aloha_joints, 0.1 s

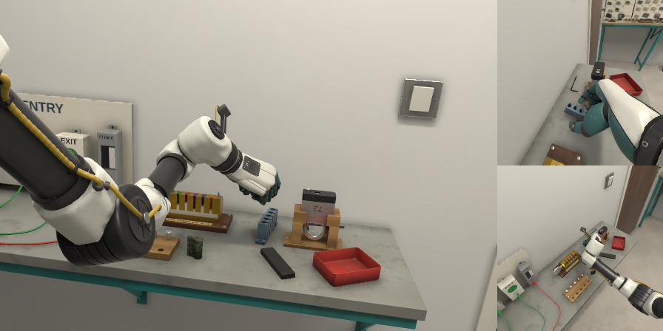R joints 25 22 71 -23 -67 111, 575 -521 102, 61 -9 -79, -15 -99 0, 26, tips 15 18 125, 15 75 125, 6 44 74, -10 40 66, -22 39 60. Torso joints 432. Base. Camera -321 -466 441, 96 -3 -29, -1 -100 7
[0.443, 0.375, 1.234, -0.393, -1.165, 1.937, 0.27, 0.015, 0.018, 0.125, 0.015, 0.075, 0.125, 0.006, 0.044, 0.074, -0.010, 0.040, 0.066, -0.022, 0.039, 0.060, 0.432, 0.000, 0.000, 0.000]

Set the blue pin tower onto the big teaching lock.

[0.496, 0.358, 1.126, -0.472, -1.197, 2.055, 0.28, 0.016, 0.017, 0.124, 0.015, 0.075, 0.125, 0.006, 0.044, 0.074, -0.010, 0.040, 0.065, -0.021, 0.039, 0.060, 0.432, 0.000, 0.000, 0.000]
